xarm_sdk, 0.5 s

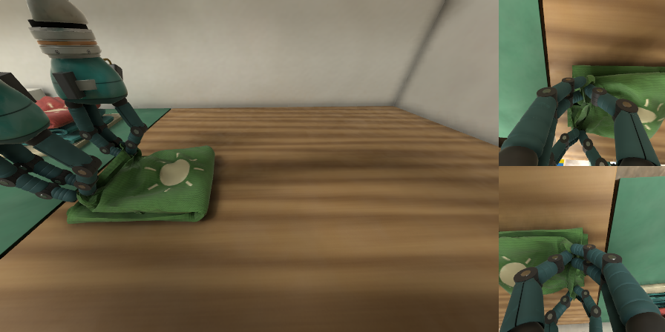R 362 251 46, 17 4 -98, -5 100 3, 0, tips 0 -23 143, 12 -8 143, -12 -9 142. L 469 240 48, 3 2 -100, 5 -100 -2, 0, tips 0 11 145, 12 -2 147, -12 -2 146. Base. Head 0 36. Camera 193 0 205, 81 0 -58, 0 -100 0
right.set_servo_cartesian([362.4, 251.1, 46.4, 178.4, 10.0, -177.3])
right.set_gripper_position(0)
right.move_thumb(0.0, -22.8, 143.5)
right.move_index(11.5, -7.9, 142.9)
right.move_middle(-11.5, -9.3, 142.1)
left.set_servo_cartesian([469.4, 239.5, 48.4, -179.1, -1.9, 2.8])
left.set_gripper_position(0)
left.move_thumb(0.0, 11.2, 144.7)
left.move_index(11.5, -1.6, 147.0)
left.move_middle(-11.5, -2.2, 145.6)
base.move(0.0, 0.0, 0.0)
head.move(0.1, 35.6)

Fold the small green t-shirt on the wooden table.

right.set_servo_cartesian([362.4, 253.0, 42.4, 179.0, 10.0, -177.2])
right.move_thumb(0.0, -20.9, 142.9)
right.move_index(11.5, -8.9, 142.4)
right.move_middle(-11.5, -9.4, 142.1)
left.set_servo_cartesian([470.4, 240.4, 44.4, -179.7, -1.7, 2.9])
left.move_thumb(0.0, -14.7, 129.4)
left.move_index(11.5, 21.1, 133.6)
left.move_middle(-11.5, 17.0, 134.3)
head.move(0.2, 35.5)
